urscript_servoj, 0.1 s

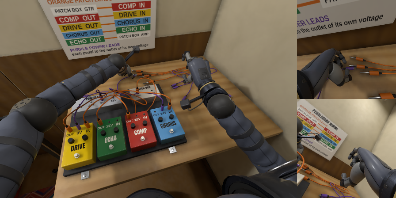R joints -4 41 1 139 -10 -42 48, 521 -285 161, 86 0 -50, 50 -1 86, 34, tips 15 13 110, 15 81 111, 7 43 74, -10 40 66, -22 39 60. L joints 77 0 -82 52 44 -55 86, 726 -96 14, 12 -43 -90, -97 -26 0, 10, tips 17 -29 106, 18 -65 108, 6 -43 74, -10 -40 66, -22 -39 60. Torso joints 585. Base. Head -16 48. Camera 125 -23 475, 64 -19 -74, -28 -96 0
servoj([-0.0762, 0.7090, 0.0191, 2.4331, -0.1709, -0.7265, 0.8415]) # right
rq_move(165) # right
set_thumb([0.015, 0.013, 0.110]) # right
set_index([0.015, 0.081, 0.111]) # right
set_middle([0.007, 0.043, 0.074]) # right
set_ring([-0.010, 0.040, 0.066]) # right
set_little([-0.022, 0.039, 0.060]) # right
servoj([1.3462, -0.0040, -1.4276, 0.9118, 0.7699, -0.9537, 1.5043]) # left
rq_move(229) # left
set_thumb([0.017, -0.029, 0.106]) # left
set_index([0.018, -0.065, 0.108]) # left
set_middle([0.006, -0.043, 0.074]) # left
set_ring([-0.010, -0.040, 0.066]) # left
set_little([-0.022, -0.039, 0.060]) # left
set_torso([0.585])
set_base([0.000, 0.000, 0.0000])
set_head([-0.2857, 0.8400])

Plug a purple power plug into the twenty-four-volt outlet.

servoj([-0.0772, 0.7090, 0.0200, 2.4336, -0.1709, -0.7255, 0.8417]) # right
set_index([0.015, 0.081, 0.110]) # right
set_middle([0.006, 0.043, 0.073]) # right
set_ring([-0.010, 0.041, 0.065]) # right
set_little([-0.021, 0.039, 0.059]) # right
servoj([1.3249, -0.0267, -1.4336, 0.8799, 0.7480, -0.9322, 1.5131]) # left
set_middle([0.006, -0.043, 0.075]) # left
set_little([-0.021, -0.039, 0.060]) # left
set_base([0.000, 0.000, 0.0001])
set_head([-0.2846, 0.8403])
